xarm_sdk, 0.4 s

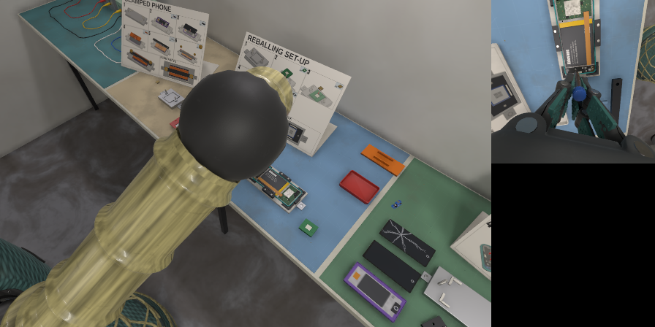R 770 -333 97, 0 -1 -100, -75 67 0, 8. Base. Camera 218 -550 856, 52 26 -81, 44 -90 -1
arm.set_servo_cartesian([769.6, -333.0, 96.9, -179.8, -0.3, -131.8])
arm.set_gripper_position(62)
base.move(0.0, 0.0, 0.0)

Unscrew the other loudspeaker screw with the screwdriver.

arm.set_servo_cartesian([763.9, -329.5, 95.6, -180.1, -0.1, -114.0])
arm.set_gripper_position(43)
